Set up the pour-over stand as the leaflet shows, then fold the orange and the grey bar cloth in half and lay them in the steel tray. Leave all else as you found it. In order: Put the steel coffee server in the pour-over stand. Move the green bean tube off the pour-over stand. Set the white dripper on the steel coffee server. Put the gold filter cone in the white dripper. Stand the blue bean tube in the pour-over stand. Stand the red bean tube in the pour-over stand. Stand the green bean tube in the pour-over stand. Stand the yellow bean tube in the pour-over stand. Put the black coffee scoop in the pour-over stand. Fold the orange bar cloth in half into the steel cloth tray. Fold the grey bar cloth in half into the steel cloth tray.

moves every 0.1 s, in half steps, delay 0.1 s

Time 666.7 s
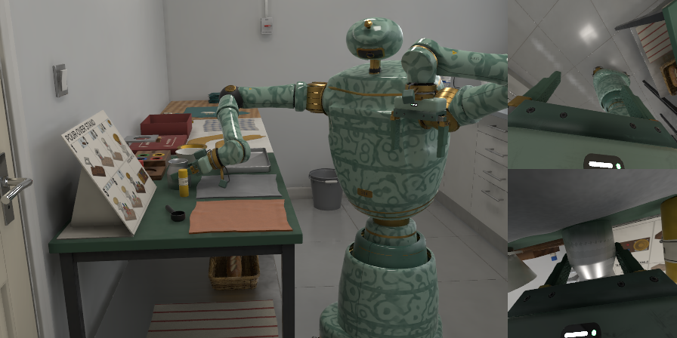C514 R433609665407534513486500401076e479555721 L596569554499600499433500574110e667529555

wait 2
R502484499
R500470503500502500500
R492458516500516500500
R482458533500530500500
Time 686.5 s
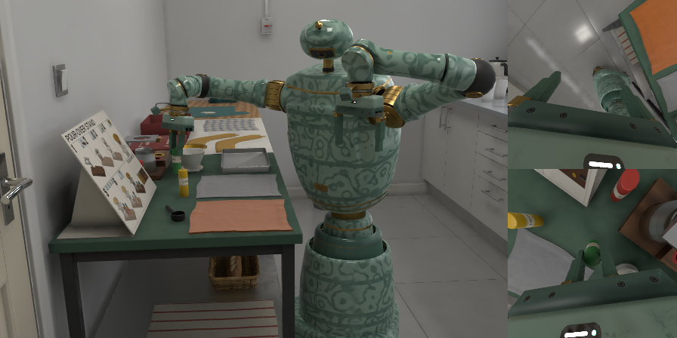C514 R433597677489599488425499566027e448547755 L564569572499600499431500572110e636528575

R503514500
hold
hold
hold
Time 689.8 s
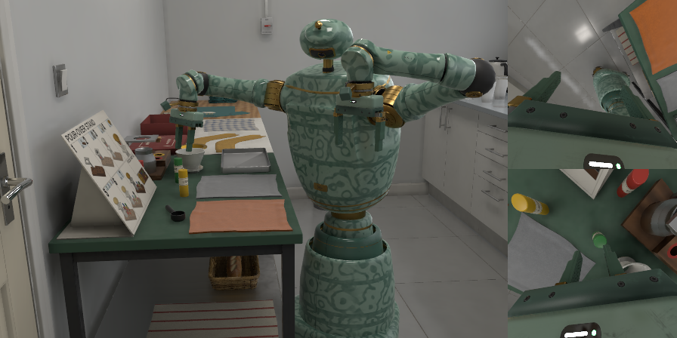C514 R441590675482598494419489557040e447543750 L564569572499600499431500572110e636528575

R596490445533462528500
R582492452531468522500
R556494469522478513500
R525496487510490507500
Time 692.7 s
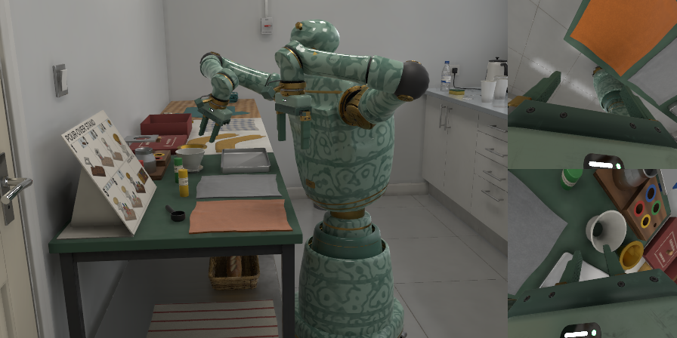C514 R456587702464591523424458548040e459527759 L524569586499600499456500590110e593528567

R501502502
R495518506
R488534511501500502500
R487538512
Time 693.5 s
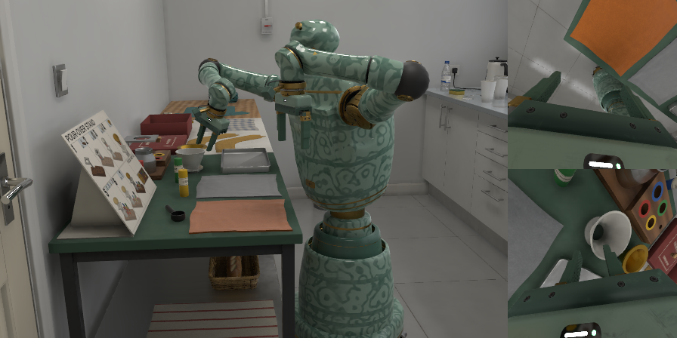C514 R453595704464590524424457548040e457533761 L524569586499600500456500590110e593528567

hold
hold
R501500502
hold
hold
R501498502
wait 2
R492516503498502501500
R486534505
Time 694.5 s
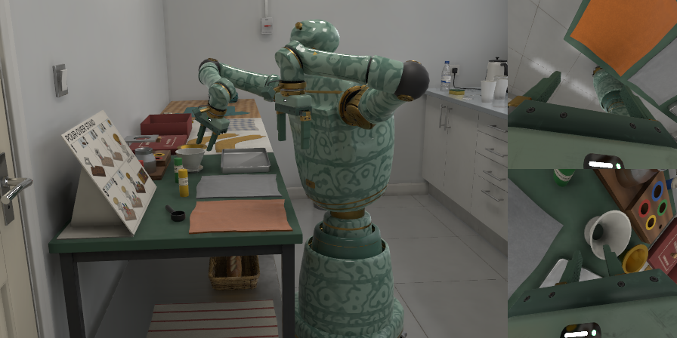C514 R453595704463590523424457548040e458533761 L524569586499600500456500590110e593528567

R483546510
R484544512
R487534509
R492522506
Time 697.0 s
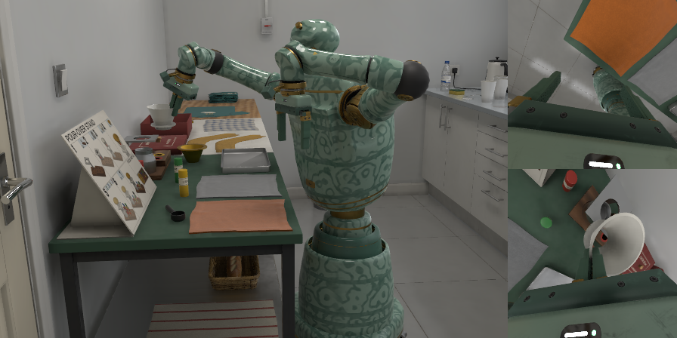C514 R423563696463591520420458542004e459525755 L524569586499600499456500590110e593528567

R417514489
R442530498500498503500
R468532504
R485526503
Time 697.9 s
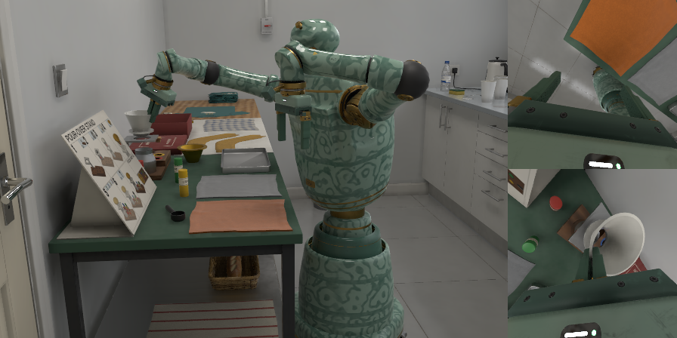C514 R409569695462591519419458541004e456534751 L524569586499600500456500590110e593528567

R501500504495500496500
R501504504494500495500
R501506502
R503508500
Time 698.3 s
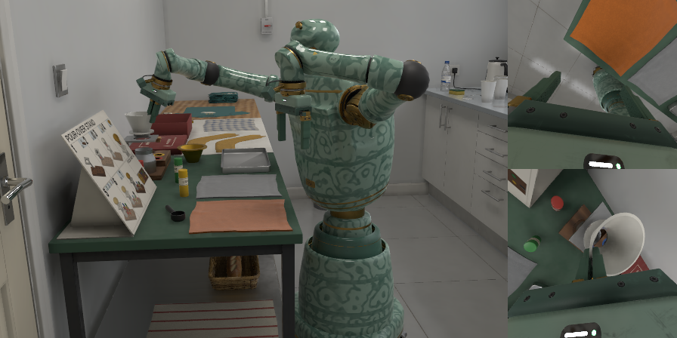C514 R409570696464592516418461542004e456535753 L524569586499600499456500590110e593528567

R503508500
R501508502
R501508502
R501508502
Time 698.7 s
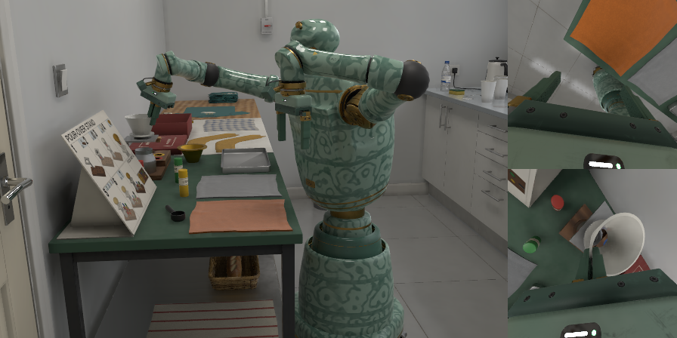C514 R409572696464592516418461542004e456536753 L524569586499600500456500590110e593528567

R501508502
R501508502
R502508499
R502508499
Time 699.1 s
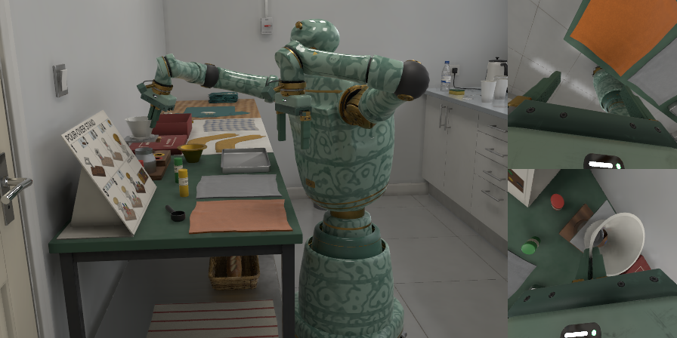C514 R409574696464592516418461542004e456537753 L524569586499600500456500590110e593528567

R502508499
R501510502
R500498500500500500500
hold
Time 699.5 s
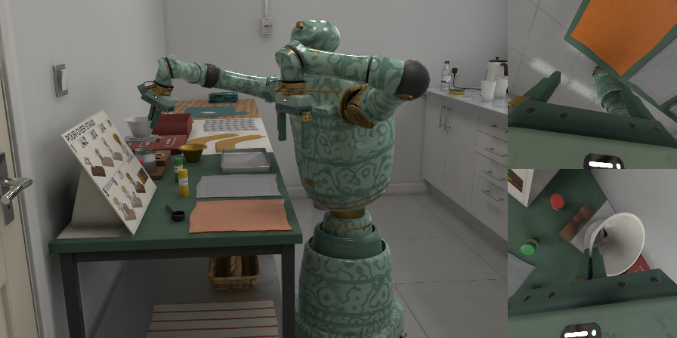C514 R409575696463592517418460542004e456537753 L524569586499600500456500590110e593528567

hold
hold
hold
hold
R501500502499500498522
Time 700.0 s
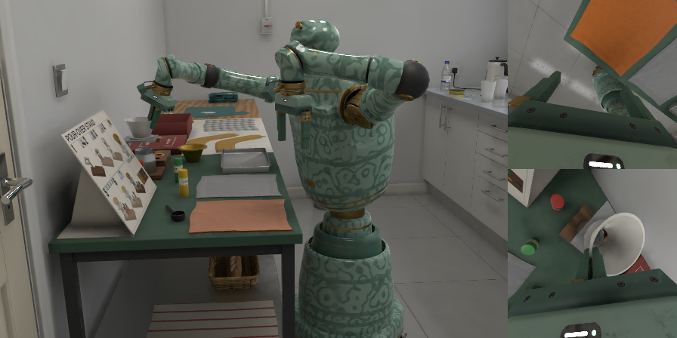C514 R409575696464592516418460542004e456537753 L524569586499600500456500590110e593528567

hold
hold
hold
R503498500
R506490501
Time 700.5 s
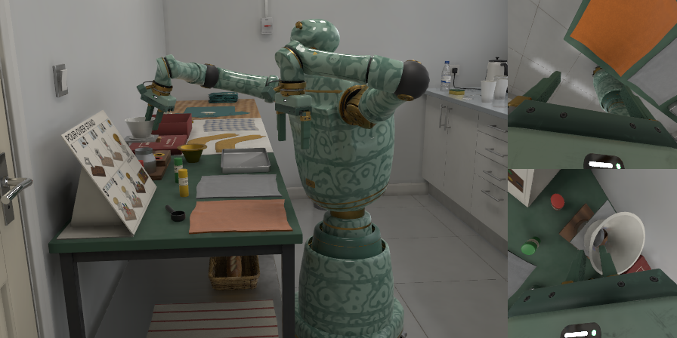C514 R409575696464592516418461542026e456537753 L524569586499600500456500590110e593528567

R509478498
R515458494
R524444492500500500520
R539448506500506500500
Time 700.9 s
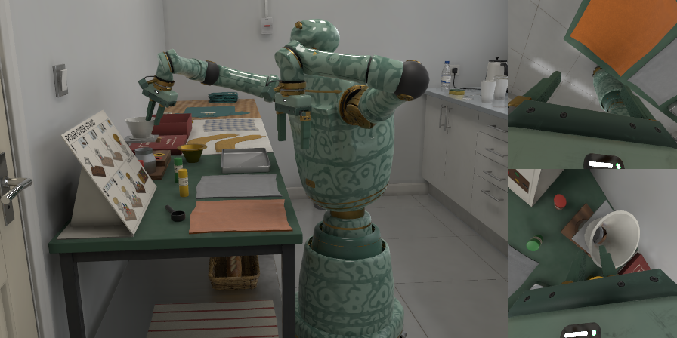C514 R411569695464592516418461542026e456534753 L524569586499600500456500590110e593528567

R555468527500512500500
R569498554502520499500
R578524572500528497500
R578546582502532496500
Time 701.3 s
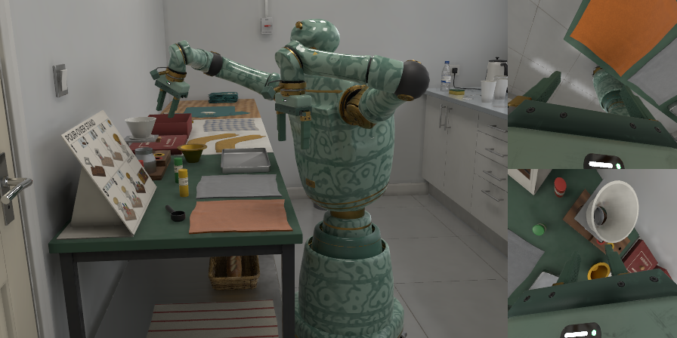C514 R423565702466592520423460550046e459526759 L524569586499600500456500590110e593528567

R572558584503532498500
R566566583503530498500
R563570583503530498500
R559574583504530499500e514532559
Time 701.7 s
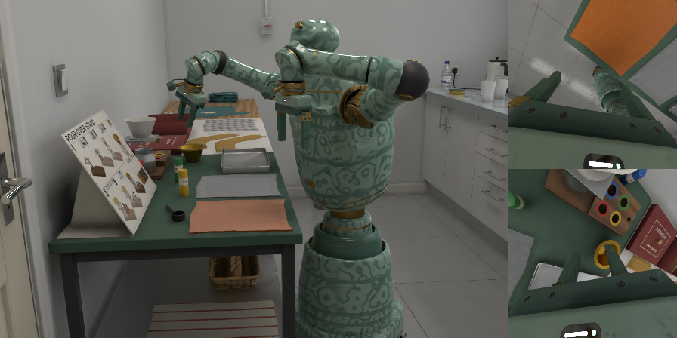C514 R437577719471592527435460565046e463526774 L524569586499600500456500590110e593528567

R551574579504530499500
R534576570502522499500
R516572553502514499500
R505556534502508499500
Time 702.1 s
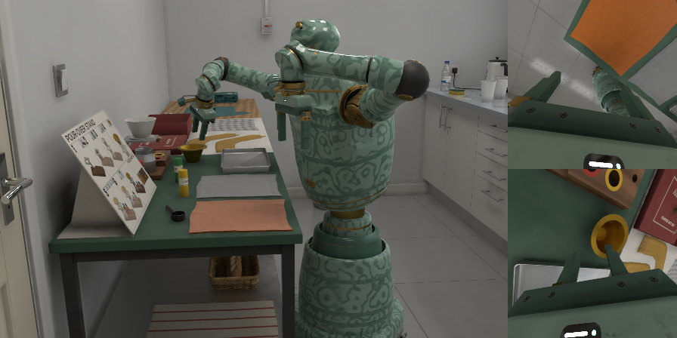C514 R445593734476591533448459575046e466533786 L524569586499600500456500590110e593528567

R499536518
R497518510
hold
hold
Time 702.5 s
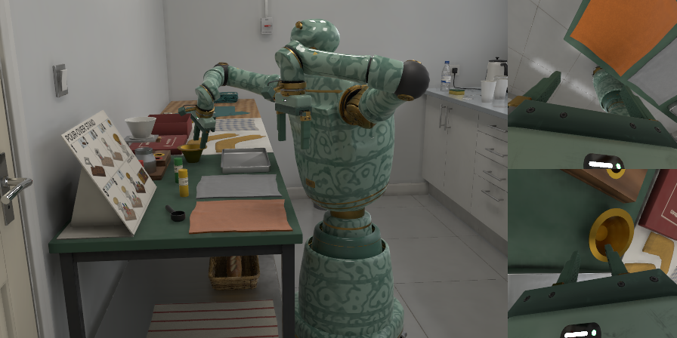C514 R445599738477591535450459576046e467539790 L524569586499600500456500590110e593528567

hold
hold
R496514505
R490530510501500502500
R489540515
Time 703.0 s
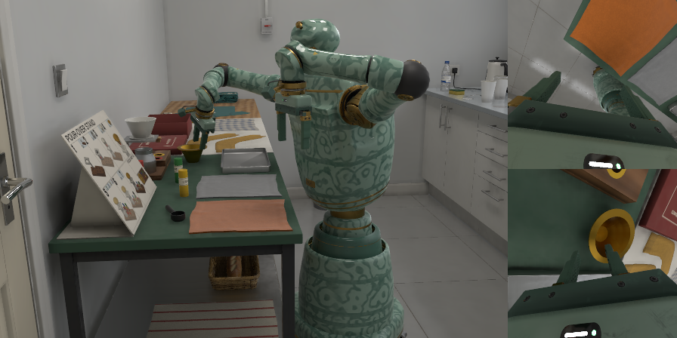C514 R444601739477591535450458576046e467540790 L524569586499600500456500590110e593528567

R490544517
R492536516
R494524509
R498510504
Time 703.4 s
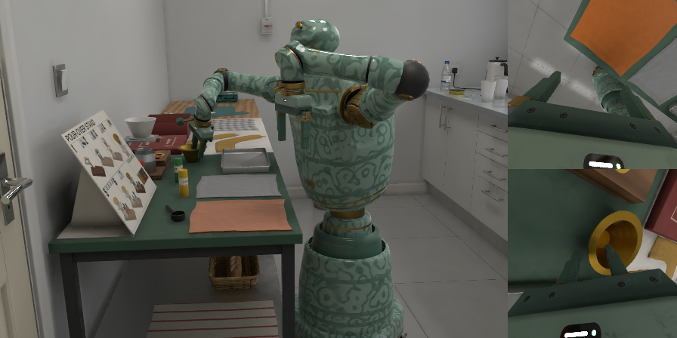C514 R442610742477591535450458575046e467545792 L524569586499600499456500590110e593528567

hold
hold
R501500502500500500460
R500500500500500500460
R500500500500500500463
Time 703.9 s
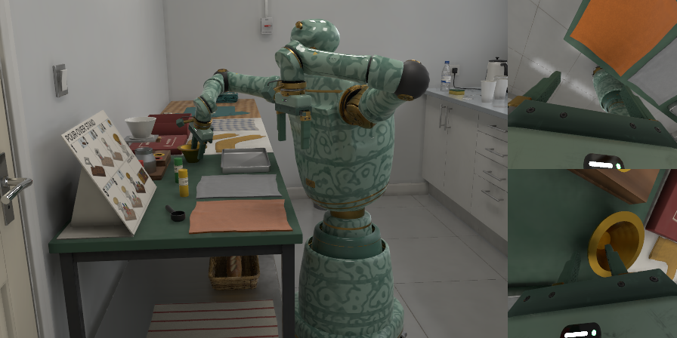C514 R442610742477591535450458575037e467546792 L524569586499600499456500590110e593528567

hold
hold
hold
R502482499
R500460497
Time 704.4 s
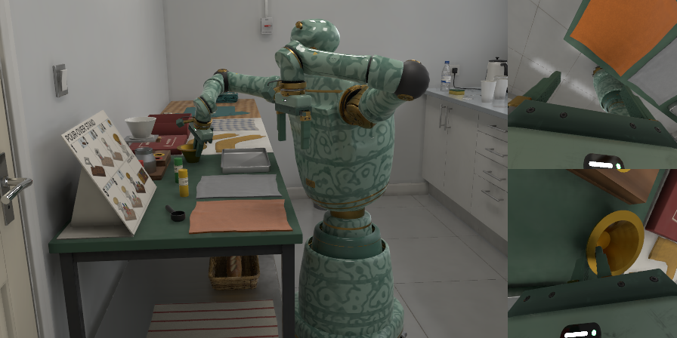C514 R442610742477590536450457575014e467546792 L524569586499600499456500590110e593528567

R491428484498494501500
R483406470500486500500
R477392455500480500500
R474390447500478500500
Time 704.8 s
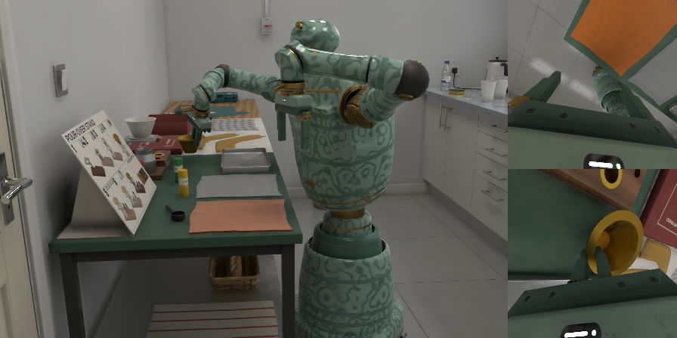C514 R440597739475591533446458573014e468539791 L524569586499600499456500590110e593528567

R470390442500478500500
R469392438500478500500
R466398433498478501500
R461404427498476501500
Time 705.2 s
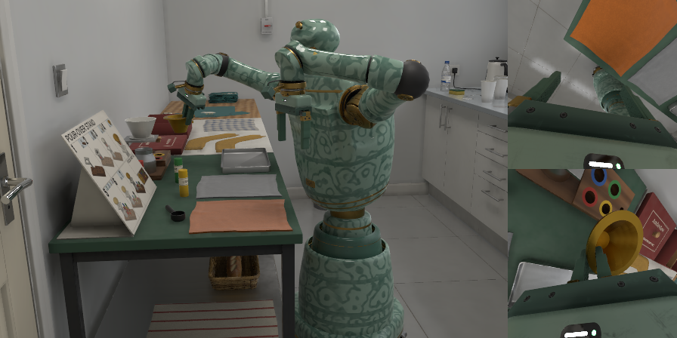C514 R434574727471591529435459564014e466527782 L524569586499600499456500590110e593528567

R458412422500476503500
R453424416500476503500
R444450410500476503500e478500409
R437480410500478503500e471526407
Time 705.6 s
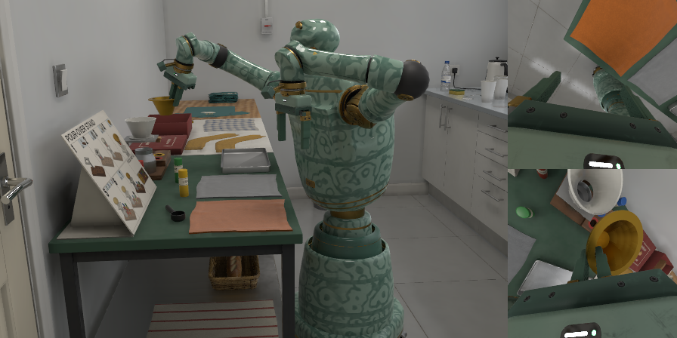C514 R426556710466591523425459552014e464519766 L524569586499600499456500590110e593528567

R444512427501482504500e476534426
R457532448501488504500e479540448
R472544476498492504500e481540481
R485550496e485538503
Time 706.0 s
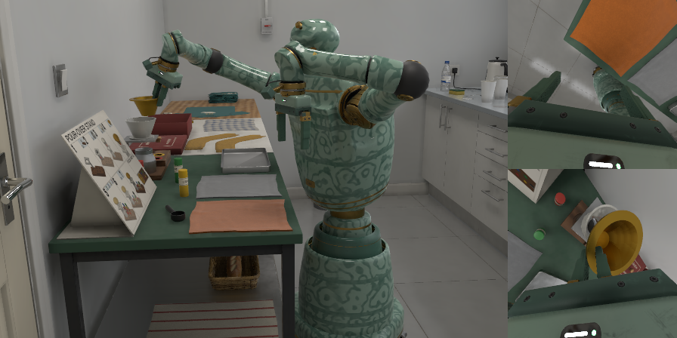C514 R415556694463591520419458542014e460524750 L524569586499600499456500590110e593528567

R494542505
R498528504
R500512503
R501504502
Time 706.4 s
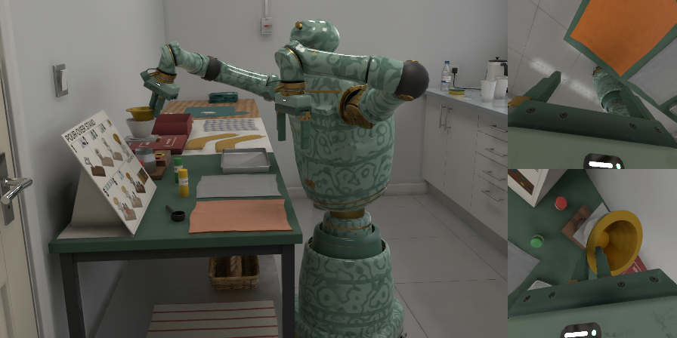C514 R412564694462591518419458541014e457530751 L524569586499600500456500590110e593528567

hold
hold
R500500500
R498502501501500502500
R497504502501500504500
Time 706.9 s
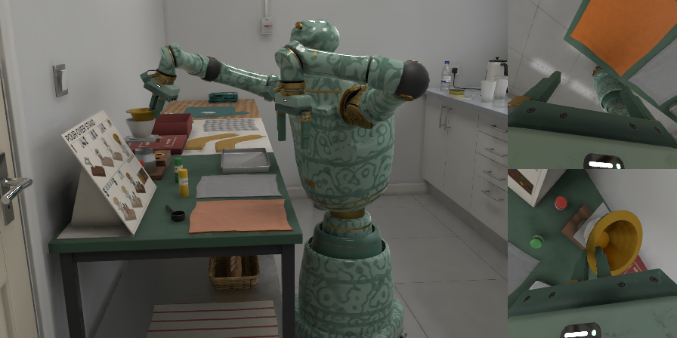C514 R412565694462591518419458541014e457531751 L524569586499600500456500590110e593528567

R495504504501500504500
R495506504
R497508502
R497510502501500502500
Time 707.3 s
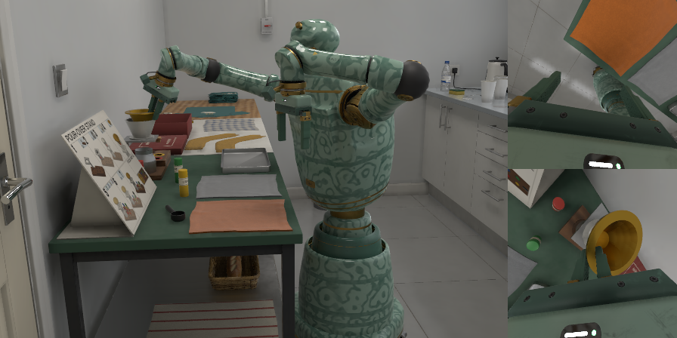C514 R411567694460590519420456541014e457532751 L524569586499600500456500590110e593528567

R497510502
R498510501
R498510501
R500510503
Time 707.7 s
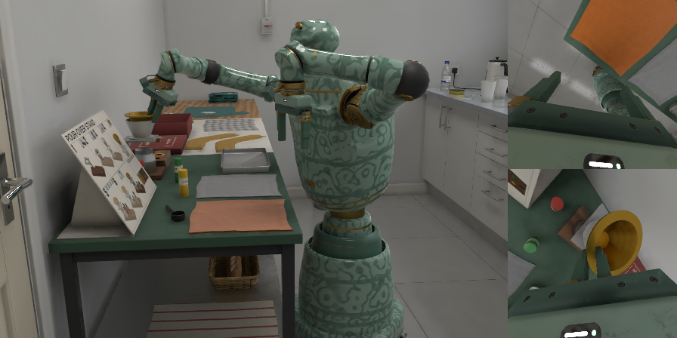C514 R410569695460589519420455540014e456533751 L524569586499600500456500590110e593528567

R498510504
R497508502
R497508502
R498510501
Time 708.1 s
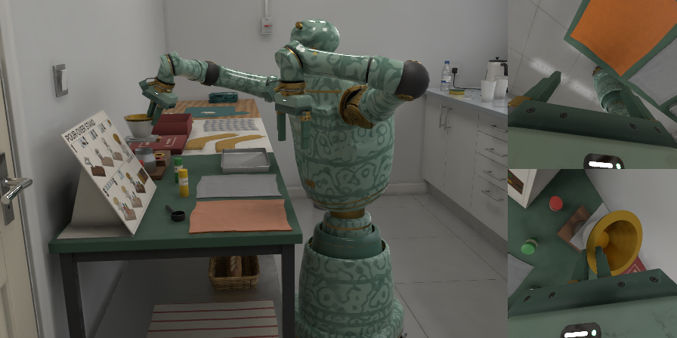C514 R409571695460589519420455540014e456535752 L524569586499600500456500590110e593528567

R498510501
R498510501
R500512503
R500514503
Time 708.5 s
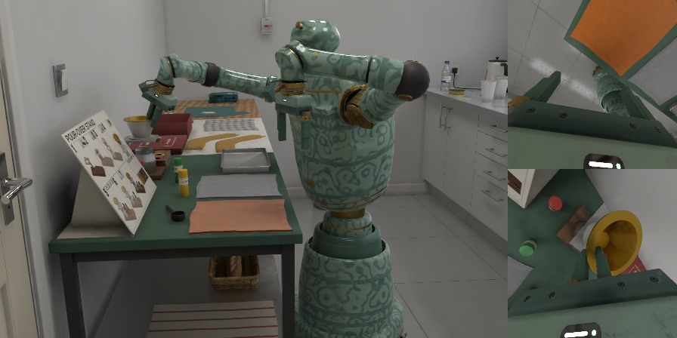C514 R409573695459589519420455540014e456536752 L524569586499600499456500590110e593528567

R498500501
hold
hold
hold
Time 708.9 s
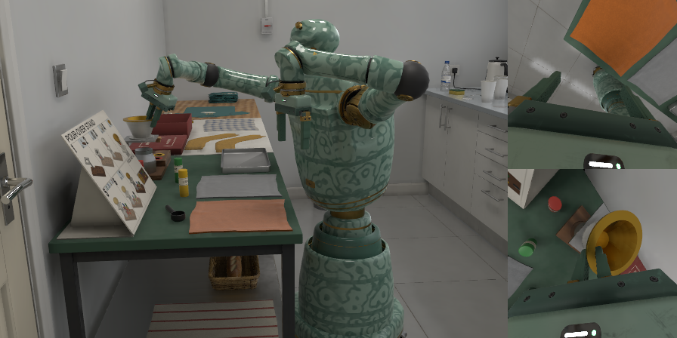C514 R409573695459589519420455540014e456536752 L524569586499600500456500590110e593528567

hold
hold
R501500502500500500524
hold
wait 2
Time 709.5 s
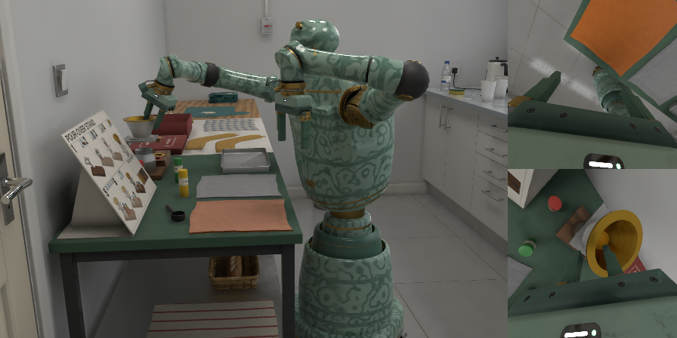C514 R409573695459589519420455540038e456536752 L524569586499600500456500590110e593528567

R504492499
R509482498
R515466497497502500500
R520446497
R515436514493506500516
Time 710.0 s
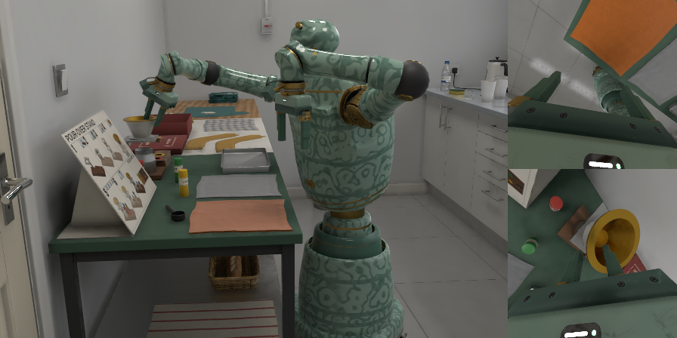C514 R410569695460590519420455541038e456534752 L524569586499600500456500590110e593528567

R503438548484512502500
R482452580475518503500
R462472600470522502500
R447498603468524501500
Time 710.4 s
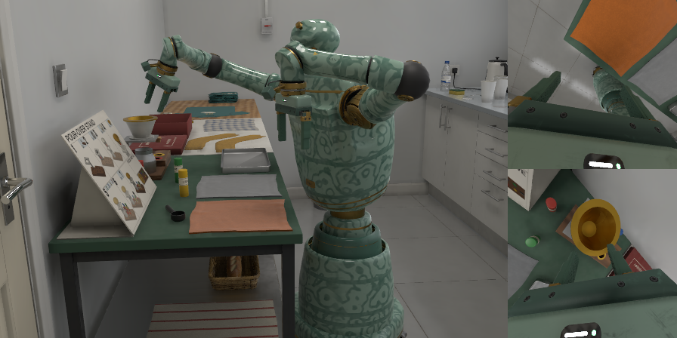C514 R411557703459591512425459552054e459528762 L524569586499600500456500590110e593528567

R436524599468526501500
R430546591467526499500
R430564581467526499500
R433578567469526498500
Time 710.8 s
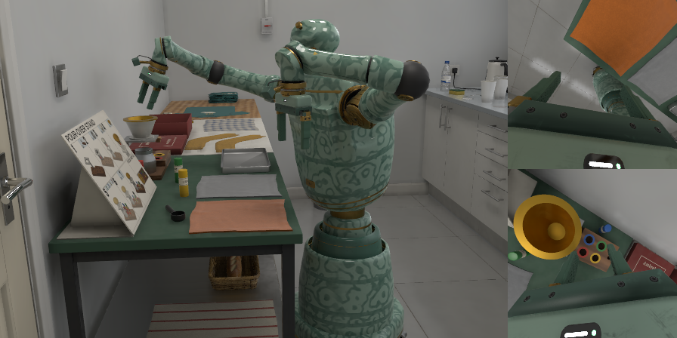C514 R396563726461592496437477575054e462541781 L524569586499600500456500590110e593528567

R435592553469526498500
R443598534470522497500
R451598518476518498500
R461586504484512499500
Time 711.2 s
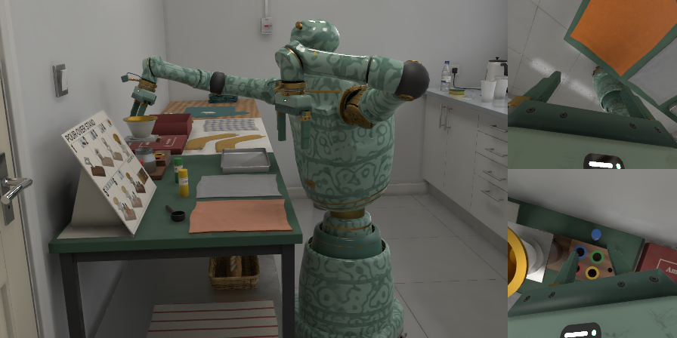C514 R384579735462591484450494586054e462549785 L524569586499600500456500590110e593528567

R474564495
R486536491
R495514494
R500504497
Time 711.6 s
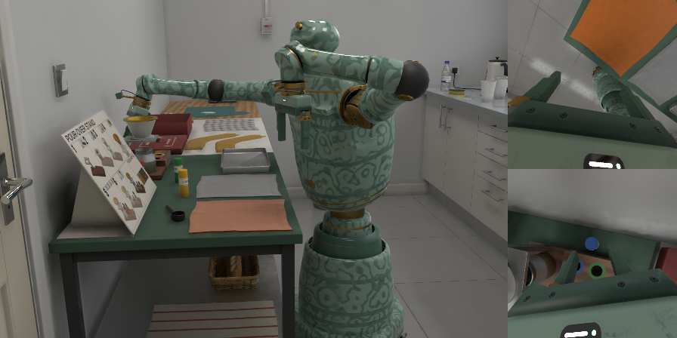C514 R378593735462590480455501589054e461555783 L524569586499600499456500590110e593528567

hold
hold
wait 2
R500498497
hold
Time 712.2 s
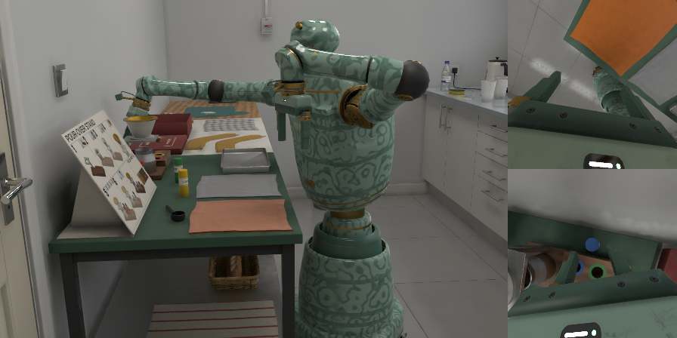C514 R378594735461590480454500589054e461555782 L524569586499600499456500590110e593528567

hold
hold
R493514498
R485532493
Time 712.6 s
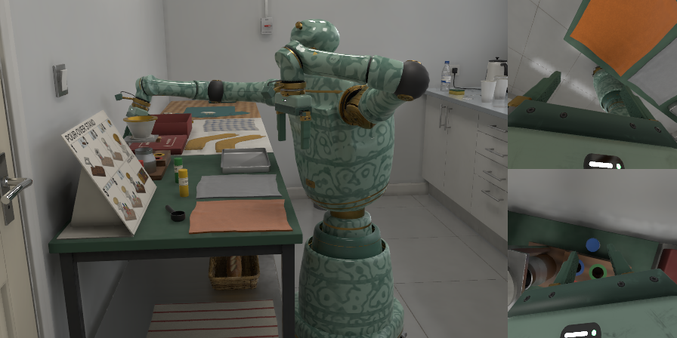C514 R377594735461590480454500589054e461555782 L524569586499600499456500590110e593528567

R480544490
R478546491
R484534492
R491522494
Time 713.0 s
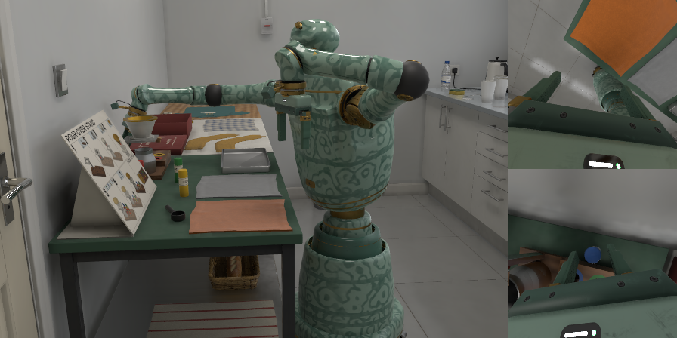C514 R373603733462590480454500589054e459559777 L524569586499600499456500590110e593528567

R496510498
hold
hold
R501498502498500501461
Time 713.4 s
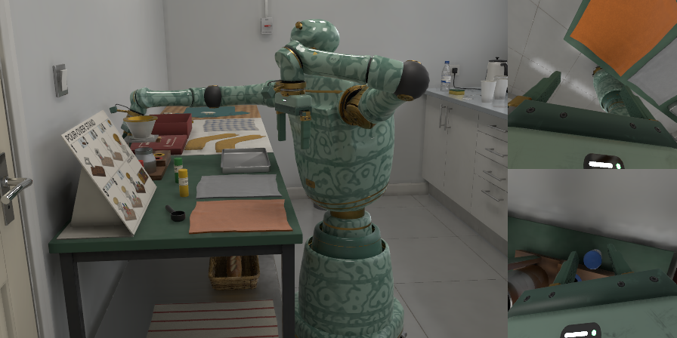C514 R372606732461590480454500589054e458560776 L524569586499600499456500590110e593528567

hold
hold
hold
hold
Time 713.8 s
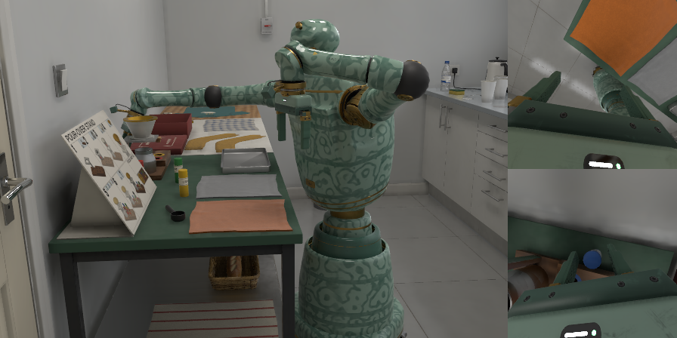C514 R372605732461590479454501589054e459560776 L524569586499600500456500590110e593528567

hold
hold
hold
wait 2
R502478499
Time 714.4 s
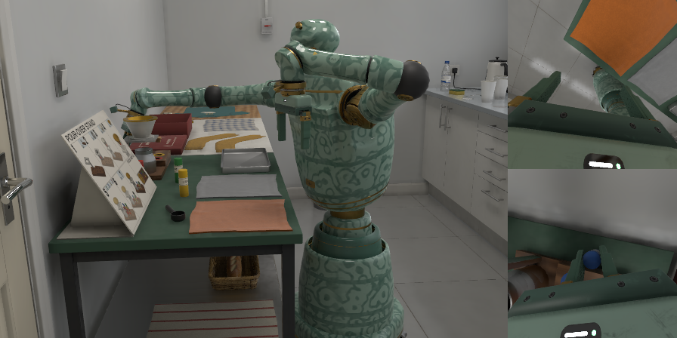C514 R372605732461590479454501589027e459560776 L524569586499600500456500590110e593528567

R503454498500496500500
R518424491502482499500
R538408484502466499500
R574420483502456499500e518468544
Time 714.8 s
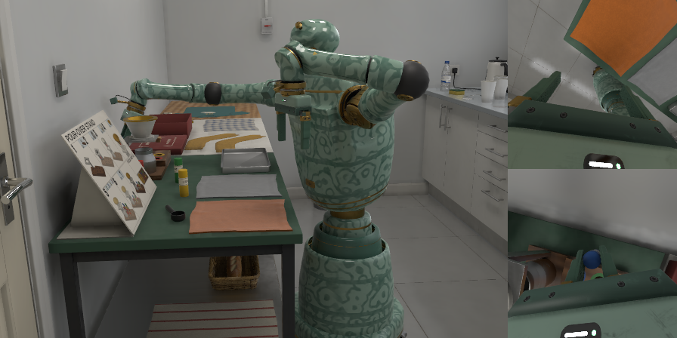C514 R375594731463590477447500585027e459557777 L524569586499600500456500590110e593528567

R598452485502454499500
R581498482500464500500
R544530472499476498500
R513538473
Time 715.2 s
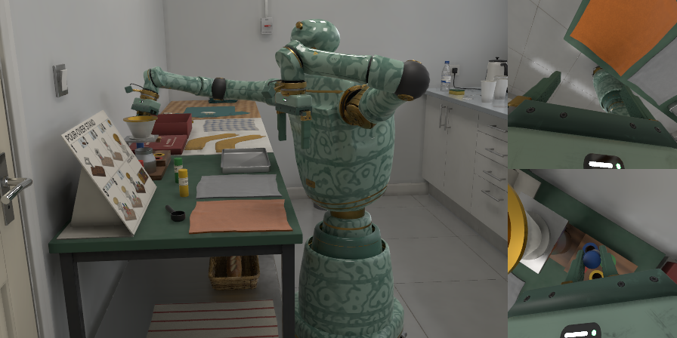C514 R390588727470590468426499567027e463554787 L524569586499600499456500590110e593528567

R499528481
R497514492500498500500
hold
hold
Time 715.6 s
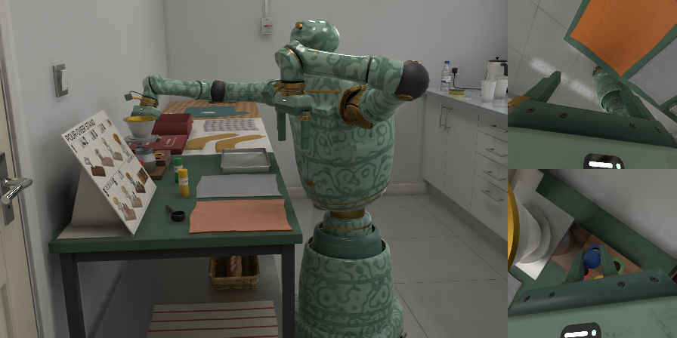C514 R390593724472590467423500564027e463556786 L524569586499600499456500590110e593528567

hold
R500498500
R499500498
R498502497
R498504497498500501500
R499506498
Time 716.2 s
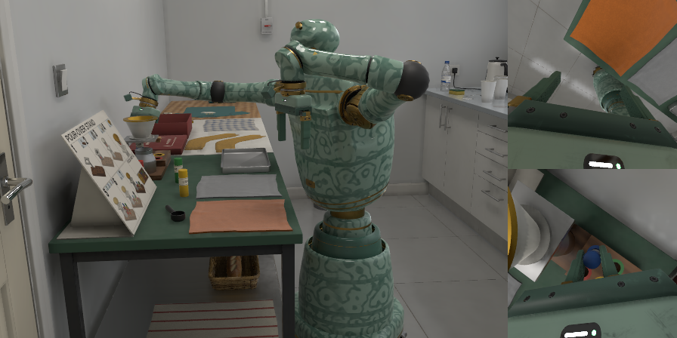C514 R390593723472590467423500564027e462556785 L524569586499600500456500590110e593528567

R500508500
R501510502
R503510500
R503510500
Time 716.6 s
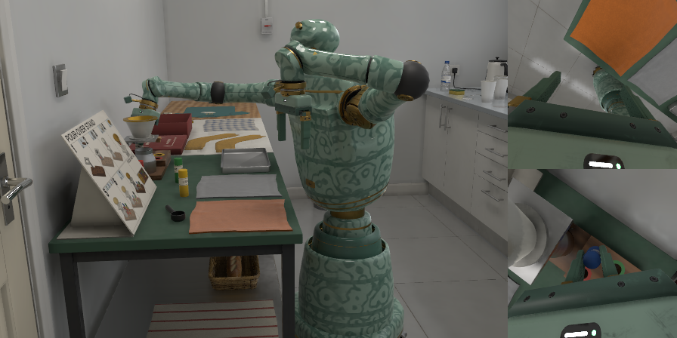C514 R390596723471590466423500564027e463557785 L524569586499600500456500590110e593528567

R500510500
R500510500
R500510500
R501510502
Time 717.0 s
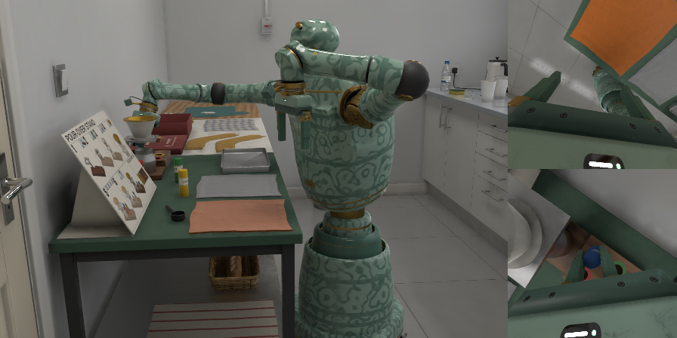C514 R390598723472590466423500564027e463558785 L524569586499600500456500590110e593528567

R501510502
R501510502
R500510500
R500510500
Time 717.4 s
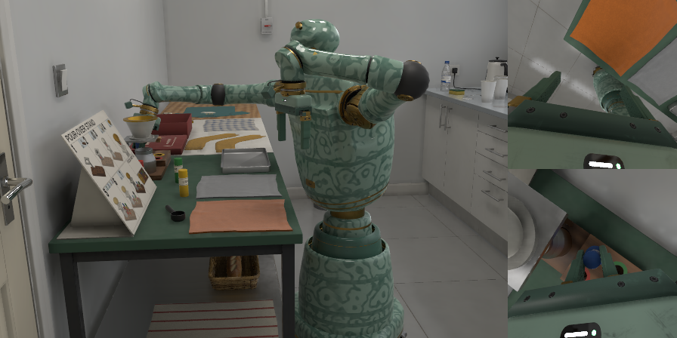C514 R390600723471590466423500564027e463559786 L524569586499600500456500590110e593528567

R502510499
R501510502
R501510502
R500510500
